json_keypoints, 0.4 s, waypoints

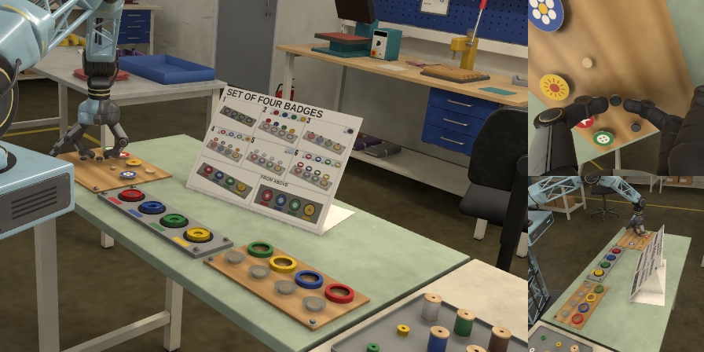R 785 407 15, 0 0 -100, -61 80 0, 22, tips 0 -24 158, 30 125 157, 0 21 160, -30 125 157. Camera -482 -787 615, 83 43 -34, 49 -87 9
{"arm": {"points": [785.5, 407.0, 135.5, 797.7, 390.3, 15.4, 772.5, 423.6, 15.5], "thumb": [0.0, -23.8, 157.7], "index": [30.3, 124.8, 156.9], "middle": [0.0, 21.2, 160.2], "ring": [-30.3, 125.0, 156.6]}}

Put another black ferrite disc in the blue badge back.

{"arm": {"points": [785.5, 407.1, 132.2, 795.5, 393.7, 12.2, 775.1, 420.5, 12.3], "thumb": [0.0, -18.9, 157.7], "index": [30.3, 124.5, 157.7], "middle": [0.0, 16.2, 160.2], "ring": [-30.3, 125.8, 156.1]}}
